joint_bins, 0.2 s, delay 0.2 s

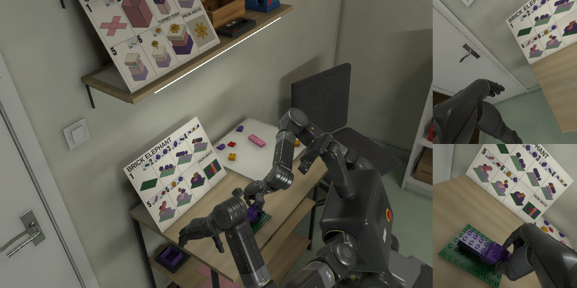R joints 146 4 -90 107 88 -99 115, 466 62 850, 0 0 -100, 97 -26 0, 15, tips 15 24 124, 15 64 125, 7 45 63, -10 42 56, -22 42 51. L joints 147 69 -69 93 90 -108 24, 499 412 1016, 0 0 -100, -100 0 0, 96, tips 15 12 123, 21 -106 124, 4 -106 125, -13 -107 122, -28 -104 102. Torso joints 55. Base. Camera 77 1090 2001, 36 -71 -61, -91 -41 -7

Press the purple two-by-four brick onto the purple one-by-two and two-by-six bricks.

128 128 128 128 128 128 128 0 128 128 128 128 128 128 128 128 128 128 128 128 128 128 128 128 128 128 127 128 128 128 255 128 128 128 128 128 128 128 128 128 128 128 128 128 128 128 128 128 128 128
